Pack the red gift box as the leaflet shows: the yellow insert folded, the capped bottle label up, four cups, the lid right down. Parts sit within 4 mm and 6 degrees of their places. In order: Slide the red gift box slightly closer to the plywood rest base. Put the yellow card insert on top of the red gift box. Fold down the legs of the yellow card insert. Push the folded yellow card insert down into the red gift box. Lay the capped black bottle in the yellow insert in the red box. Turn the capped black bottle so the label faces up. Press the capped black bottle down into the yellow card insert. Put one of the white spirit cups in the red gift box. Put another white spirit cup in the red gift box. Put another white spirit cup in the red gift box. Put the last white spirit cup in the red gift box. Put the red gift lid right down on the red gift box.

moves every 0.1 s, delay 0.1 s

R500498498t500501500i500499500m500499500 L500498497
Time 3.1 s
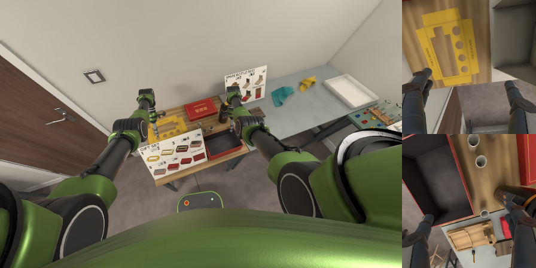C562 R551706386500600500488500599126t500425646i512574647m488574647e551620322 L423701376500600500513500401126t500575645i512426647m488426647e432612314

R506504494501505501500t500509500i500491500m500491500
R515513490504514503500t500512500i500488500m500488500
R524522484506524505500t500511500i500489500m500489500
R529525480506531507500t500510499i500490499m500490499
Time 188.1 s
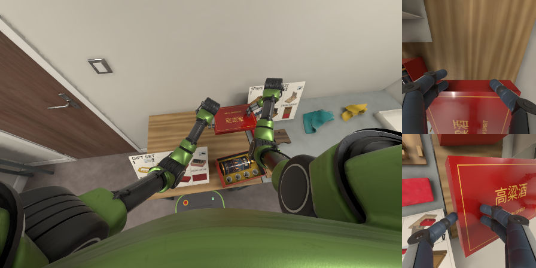C562 R583677382459591494410458487040t500471645i512528646m488528647e567637301 L516680372510600502498499600076t500547645i512453647m488455647e467639280

B485501497
Rt500508499 B472502494
B460503492
B450503490
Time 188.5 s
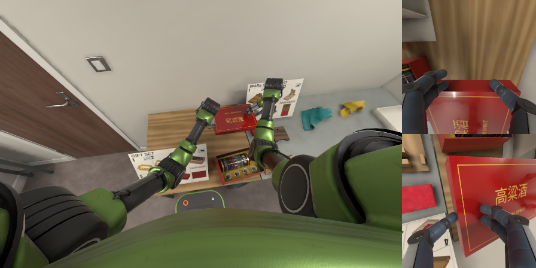C562 R584677380459591494410458487040t500471645i512528646m488528647e566637300 L516680370510600501498499600076t500547645i512453647m488455647e467639278

B442504488
B437505487
B434505486
B435504487
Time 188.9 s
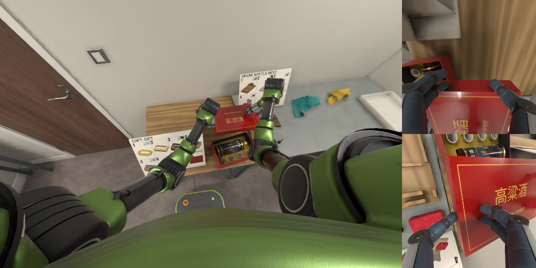C562 R583676381458591494410458487040t500471646i512528646m488528647e566637301 L516679372510600502498498600076t500547645i512453647m488455647e467639280

B438504487
B443504488
Rt500508498 B451504489
B461503492
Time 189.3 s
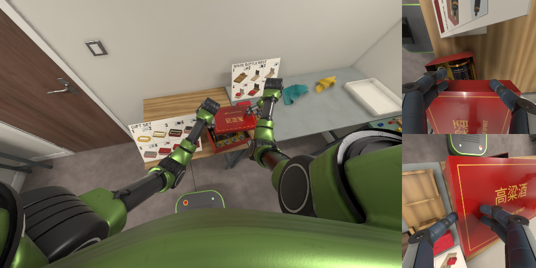C562 R583677382458591494410458487040t500471646i512528646m488528647e566637305 L516680373510600502498498600076t500547645i512453647m488455647e467639283

B472502494
B485501497
hold
hold
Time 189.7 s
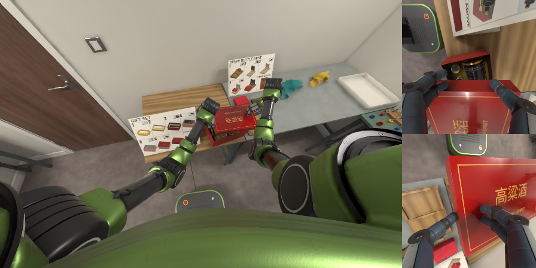C562 R583676383459591495410458487040t500471645i512528646m488528647e566637304 L516679374510600502498498600076t500547645i512453647m488455647e467639282

hold
hold
hold
hold
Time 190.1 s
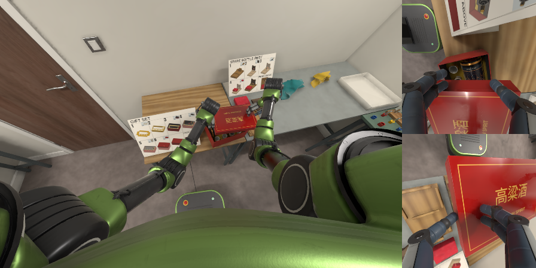C562 R583677381459591494410458487040t500471645i512528646m488528647e566637300 L516680372510600501498499600076t500547645i512453647m488455647e467639279

hold
hold
hold
Rt500507498
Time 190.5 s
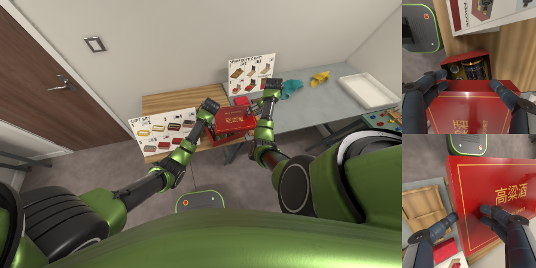C562 R583677382459591494410458487040t500471645i512528646m488528647e566637302 L516680372510600502498498600076t500547645i512453647m488455647e467639280

hold
Rt500507499
Rt500507499
R495502500500498500500 L501501497500500499500
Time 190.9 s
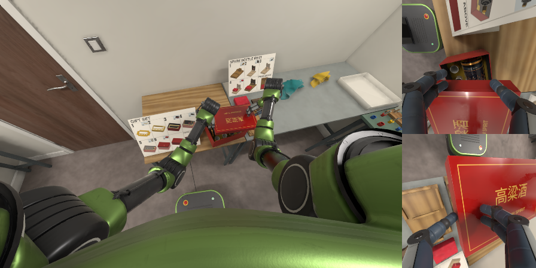C562 R583677382458591494410458487040t500471645i512528646m488528647e566637301 L516680372510600502498498600076t500547645i512453647m488455647e467639280

R492509503500496500500 L498508495500497499500
R488517506500494500500 L496516493500495499500
R485523509500492501500 L494523490500493499500
R483526510500491501500 L493526489500492500500
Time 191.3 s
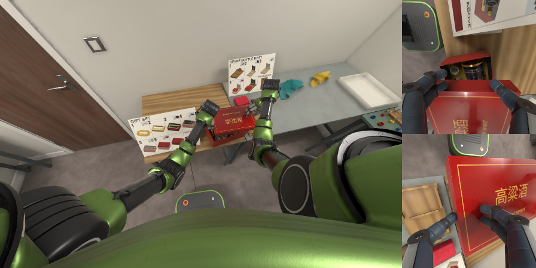C562 R582679383459591493410458484040t500471645i512528646m488528647e566637302 L515682371510599502495499600076t500547645i512453647m488455647e467639279

R482528510500490501500 L493528488500491500500
R482528510500490500500 L493528488501491500500
R482527509500491500500 L494527489501491499500
R485521507500493500500 L496521491501493499500
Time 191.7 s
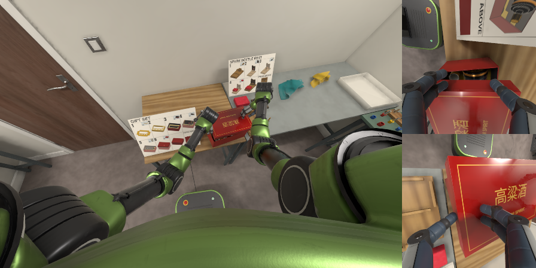C562 R578688386460591488413458475040t500470645i512528646m488528647e564635304 L512691368509600503484499599076t500547645i512453647m488454647e465642275

R489513504t500508499 L498512494
hold
R496501499501499501500
hold
